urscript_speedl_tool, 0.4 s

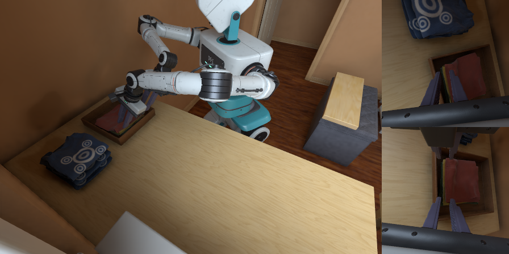R -222 595 735, -50 86 -8, -70 -35 63, 23. L -299 598 621, -44 90 8, -72 -40 56, 23. Base. Camera 690, 0 71 70, 100 0 0

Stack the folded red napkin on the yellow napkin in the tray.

speedl(in_tool([0.018, -0.016, -0.105, 0.25, 0.00, -0.01]), a=5) # right
rq_move(195) # right
speedl(in_tool([-0.002, -0.013, -0.108, 0.33, 0.00, 0.01]), a=5) # left
rq_move(199) # left
set_base([0.000, 0.000, 0.000])
